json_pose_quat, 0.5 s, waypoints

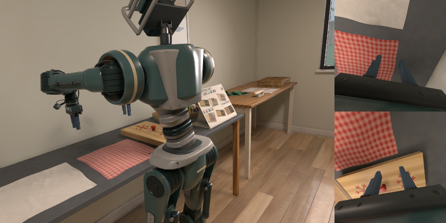R 591 -177 991, 0 0 -100, 100 -8 0, 45. L 594 163 999, -1 0 -100, 100 -8 -1, 44. Base. Camera -569 630 1336, 68 -69 -25, -73 -68 -8
{"right": {"position": [0.591, -0.177, 0.991], "rotation": [0.002, 0.734, 0.679, 0.000], "gripper": 0.045}, "left": {"position": [0.594, 0.163, 0.999], "rotation": [0.005, -0.733, -0.680, 0.003], "gripper": 0.044}, "base": [0.000, 0.000, 0.000]}

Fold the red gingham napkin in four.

{"right": {"position": [0.606, -0.155, 0.986], "rotation": [0.004, 0.705, 0.709, 0.001]}, "left": {"position": [0.607, 0.156, 0.987], "rotation": [0.002, -0.706, -0.708, 0.000]}}
